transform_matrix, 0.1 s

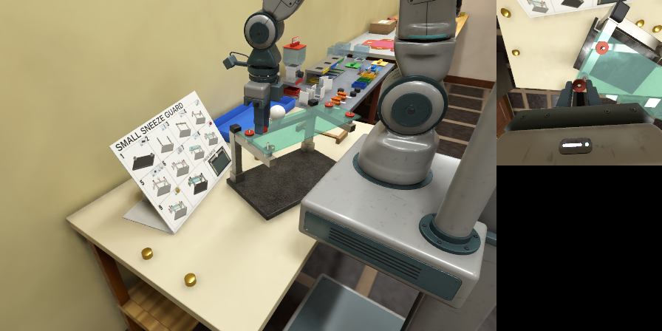R 356 83 288, 3 -1 -100, 22 -98 2, 26. Base. Camera -33 638 630, 51 -65 -56, -80 -61 -2
matrix: 0.975 0.219 0.032 0.356 0.220 -0.975 -0.011 0.083 0.029 0.018 -0.999 0.288; gripper: 0.026
base: 0.000 0.000 0.000

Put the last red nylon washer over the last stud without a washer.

matrix: 0.960 0.278 0.041 0.360 0.279 -0.960 -0.012 0.072 0.036 0.023 -0.999 0.280; gripper: 0.000
